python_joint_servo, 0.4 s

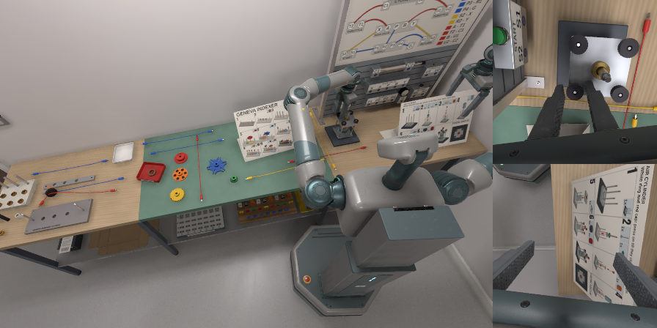R joints 141 65 -112 99 -65 111 -56, 487 -465 345, 0 0 -100, 100 1 0, 128. L joints 107 9 -103 76 -71 85 -4, 662 -15 156, 0 0 -100, -93 -37 0, 34. Torso joints 604. Base. Camera -381 449 1192, 58 6 -82, -1 -100 -8
right.servo_j([2.460, 1.134, -1.954, 1.732, -1.139, 1.935, -0.971])
right.gripper.move(0.128)
left.servo_j([1.867, 0.159, -1.794, 1.321, -1.244, 1.478, -0.076])
left.gripper.move(0.034)
torso.move(0.604)
base.move(0.000, 0.000, 0.000)

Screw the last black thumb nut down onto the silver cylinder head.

right.servo_j([2.459, 1.135, -1.954, 1.733, -1.140, 1.934, -0.971])
left.servo_j([1.899, 0.150, -1.852, 1.320, -1.197, 1.438, 0.336])
